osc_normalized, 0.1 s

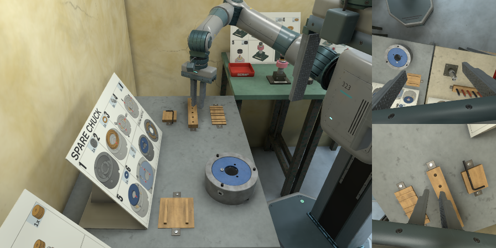R 516 -365 85, 1 0 -100, 64 -77 0, 24. L 527 220 414, 0 0 -100, 0 100 0, 128. Base. Camera 846 473 648, -25 -76 -59, -95 32 0

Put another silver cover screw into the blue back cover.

[-0.018, -0.119, -0.006, 0.001, 0.003, 0.181, 0.63, 0.000, -0.002, 0.000, 0.000, 0.000, 0.000, -1.00, 0.000, 0.000, 0.000]
